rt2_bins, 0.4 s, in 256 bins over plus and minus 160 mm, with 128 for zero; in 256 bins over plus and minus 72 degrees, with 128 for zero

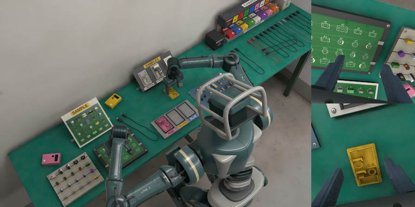R 512 -103 51, 0 -1 -100, -1 100 -1, 68. L 344 392 133, 22 14 -97, -1 99 14, 60. Base. Camera -361 623 1474, 49 -33 -81, -60 -80 -3

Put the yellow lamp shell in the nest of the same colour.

0 139 129 109 128 128 128 98 128 128 128 128 128 128 115 128 128 128
